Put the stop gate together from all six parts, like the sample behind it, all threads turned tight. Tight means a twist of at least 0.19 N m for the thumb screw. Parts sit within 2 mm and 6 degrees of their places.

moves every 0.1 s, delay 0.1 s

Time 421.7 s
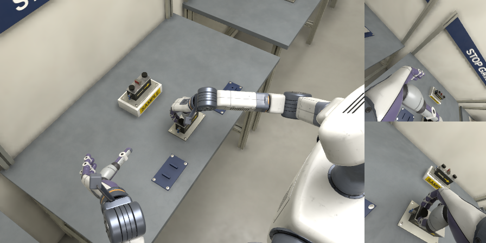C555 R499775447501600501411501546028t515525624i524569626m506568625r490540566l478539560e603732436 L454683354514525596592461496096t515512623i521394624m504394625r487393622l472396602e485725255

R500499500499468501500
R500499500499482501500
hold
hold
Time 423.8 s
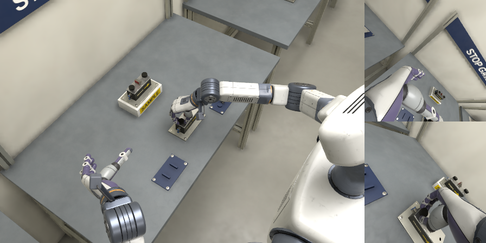C555 R499775447500600500403500524015t512531624i524559625m506562625r490540559l478540553e605728440 L454683354514525596592461496096t515512623i521394624m504394625r487393622l472396602e485725255

R499500501500525500500r500501498
R499500502501526500500t512532486i497488495l500501499
R499499502501525500500t514530488i497489496r500501499
R500499503500525500500t517529489i498491497m498485493r500502499e487509490
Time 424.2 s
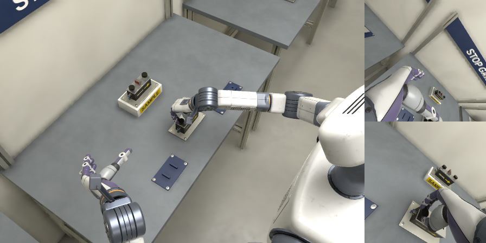C555 R498775446500600500417500556014t506531623i524557624m508563625r490541556l478541551e603733435 L454683354514525596592461496096t515512623i521394624m504394625r487393622l472396602e485725255

R500500503500526500500t519527489i498493497
R501500503501526499500t521526491i498495498m498486494
R501499503501526499500t523524492i498496498m498486494
R502500504500525499500t519523492i498497499
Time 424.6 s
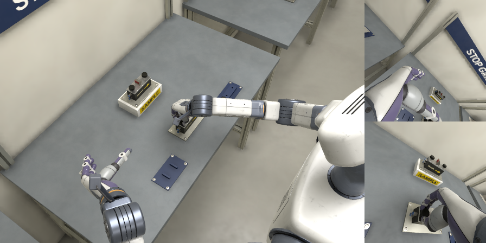C555 R498775446499600500441500581014t510531623i523555624m507565625r490543556l478542551e597737430 L454683354514525596592461496096t515512623i521394624m504394625r487393622l472396602e484725255

R503500505500522499500t509520493m498483493
R505500503500518499500t493511496i499493498m499486495
R505500500500514499500
R505501499500510499500t492507497
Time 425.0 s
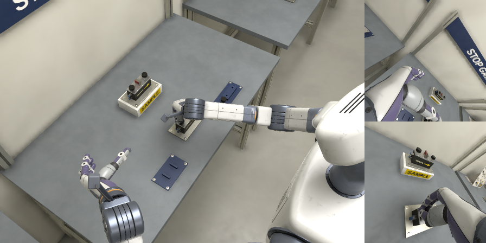C555 R497774447499600500466500594000t526546620i523555624m506561625r490543556l478542551e590740425 L453683355514525596592461496096t515512623i521394624m504394625r487393622l472396602e484725255

Rt492505498i499493498m499490496
Rt492502500i500495499m499491497
Rt491499501i500497499m499493498
Rt491496502i500498499m500494498
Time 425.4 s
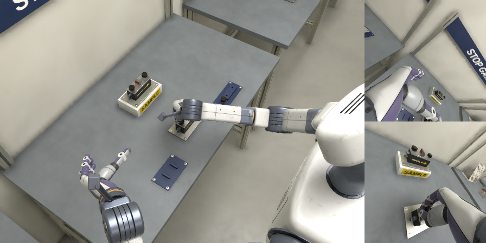C555 R497774447499600500472500596000t525545620i523555625m506561625r490543556l478542551e588740423 L453683354514525596592461496096t515512623i521394624m504394625r487393622l472396602e484725255

R506502499t492495502i500499499m500495498
Rt492492502i500503500m500498498r499499502l500499501
Rt491485503i501510501m500504499r500498506l501498503
Rt490481503i501514501m500508500r500499506l501498507
Rt490481503i500512501m500508500r500499504l500499504
